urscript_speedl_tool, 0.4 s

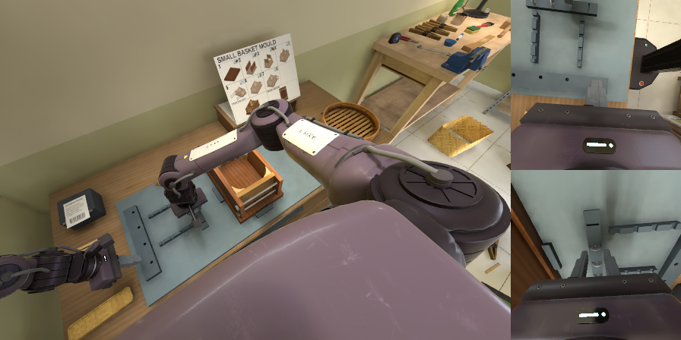R -232 701 287, -10 99 14, -82 0 -58, 29. L -364 644 100, 34 91 24, 58 0 -82, 0. Base. Head -35 56. Camera 778, 0 83 56, 100 0 0

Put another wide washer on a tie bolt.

speedl(in_tool([0.012, -0.002, 0.072, 0.00, -0.02, 0.01]), a=5) # right
rq_move(187) # right
speedl(in_tool([0.000, 0.000, 0.000, 0.00, 0.00, 0.00]), a=5) # left
rq_move(254) # left
set_base([0.000, 0.000, 0.000])
set_head([0.00, 0.00])
